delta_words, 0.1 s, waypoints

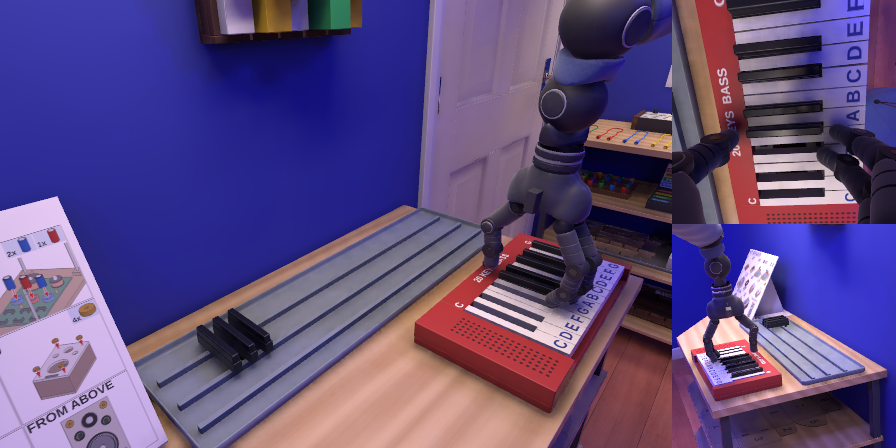R 286 369 573, -3 100 4, 62 5 -78, 98, tips 0 -64 177, 15 62 179, -15 50 178. Base. Camera 438, -1 43 90, 100 3 0

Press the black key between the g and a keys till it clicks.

R right 0 tipleft 1 open 5t500501500i500500500m500509500 B500500500
